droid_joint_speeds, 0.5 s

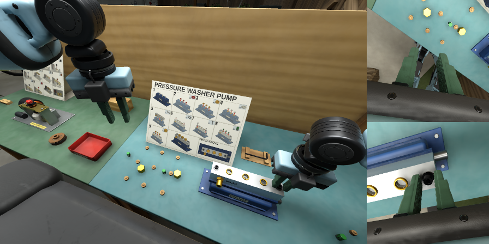R joints 116 46 -101 119 90 -82 75, 413 -186 135, 1 0 -100, -4 -100 0, 19. L joints 148 62 -103 125 117 -97 87, 351 277 314, 0 0 -100, 42 -91 0, 28. Torso joints 464. Base. Camera 155 28 547, 69 25 -68, 34 -94 0

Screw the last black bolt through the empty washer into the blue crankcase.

[0.02, 0.00, 0.01, 0.01, 0.01, -0.01, -1.96, 0.82, 0.02, 0.00, 0.01, 0.00, 0.01, -0.01, 0.00, 0.74, -0.004, 0.000, 0.000, 0.000]
